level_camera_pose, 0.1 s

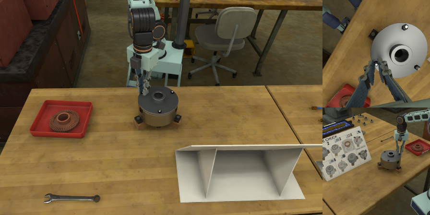R -40 581 644, 0 100 0, 83 0 -56, 12. Base. Camera 1583, 4 73 69, 100 -6 0
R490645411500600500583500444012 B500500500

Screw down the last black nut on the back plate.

R490645411500600500582500443000
